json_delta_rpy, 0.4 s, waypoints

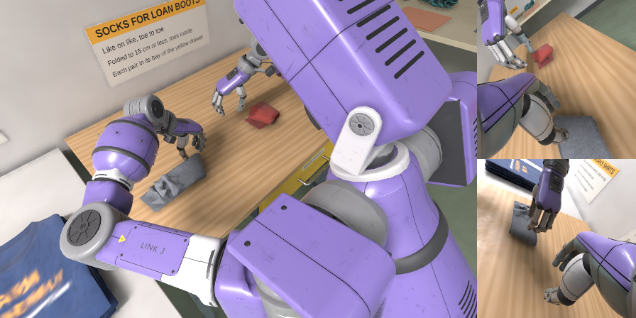R 556 -143 947, 0 0 -100, 51 86 0, 42, tips 15 18 124, 21 75 125, 4 75 125, -12 76 122. L 535 39 903, 0 7 -100, -7 100 7, 38, tips 15 -20 124, 21 -73 125, 4 -74 125, -12 -74 122. Base. Camera 45 300 1477, 49 -44 -75, -70 -71 -3

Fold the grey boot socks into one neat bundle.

{"right": {"position": {"x": 0.3, "y": 0.7, "z": -0.2}, "thumb": {"thumb_x": 0.1, "thumb_y": -0.2, "thumb_z": 0.0}, "index": {"index_x": 0.0, "index_y": 0.1, "index_z": 0.0}, "middle": {"middle_x": 0.0, "middle_y": -0.2, "middle_z": -0.1}, "ring": {"ring_x": 0.0, "ring_y": 0.1, "ring_z": 0.0}}, "left": {"position": {"x": 0.8, "y": -8.0, "z": -55.6}, "rotation": {"roll": -0.2, "pitch": -0.1, "yaw": 0.1}, "grip": 0.39, "thumb": {"thumb_x": 0.1, "thumb_y": 0.2, "thumb_z": 0.0}, "index": {"index_x": 0.0, "index_y": -0.2, "index_z": 0.0}}, "base": {"forward": 0.7, "left": -0.4, "turn_left": 0.0}}
